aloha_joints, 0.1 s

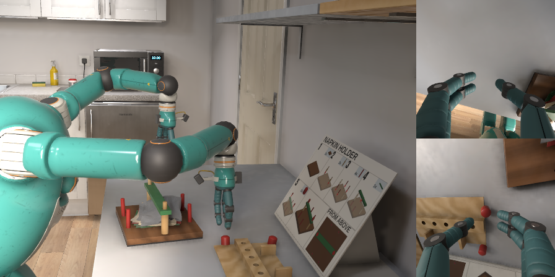R joints 111 54 -72 85 85 -100 -34, 580 -182 65, 1 -20 -98, 1 98 -20, 40, tips 0 -29 145, 12 28 147, -12 28 147. L joints 128 90 -88 112 -72 89 -26, 471 290 144, -1 0 -100, 26 -97 0, 34, tips 0 26 146, 12 -25 147, -12 -25 146. Torso joints 360. Base. Camera 295 -1336 559, 19 96 -22, 98 -19 3
[2.226, 1.564, -1.533, 1.955, -1.264, 1.548, -0.451, 0.27, 0.000, 0.026, 0.146, 0.012, -0.025, 0.147, -0.012, -0.025, 0.146, 1.934, 0.942, -1.257, 1.487, 1.488, -1.746, -0.594, 0.32, 0.000, -0.029, 0.145, 0.012, 0.028, 0.147, -0.012, 0.028, 0.147, 0.360, 0.000, 0.000, 0.000]

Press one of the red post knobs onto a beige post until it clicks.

[2.226, 1.564, -1.533, 1.955, -1.264, 1.548, -0.451, 0.27, 0.000, 0.026, 0.145, 0.012, -0.025, 0.147, -0.012, -0.025, 0.146, 1.927, 0.943, -1.258, 1.490, 1.483, -1.740, -0.591, 0.27, 0.000, -0.025, 0.145, 0.012, 0.025, 0.146, -0.012, 0.025, 0.146, 0.360, 0.000, 0.000, 0.000]
